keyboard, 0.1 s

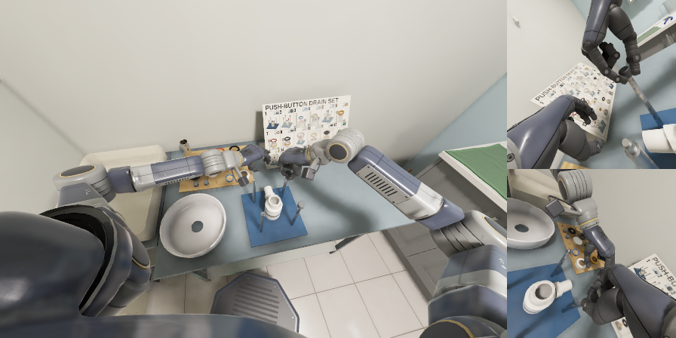R 120 486 358, -1 100 0, -75 -1 66, 1, tips 21 36 122, 16 59 124, 7 45 63, -10 43 56, -22 42 51. L 34 532 441, 33 91 26, -71 43 -56, 34, tips 15 -22 124, 24 -71 126, 6 -72 126, -10 -40 66, -22 -39 59. Base. Head 13 52. Camera 664, 0 78 62, 100 0 0

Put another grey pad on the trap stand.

R> x1
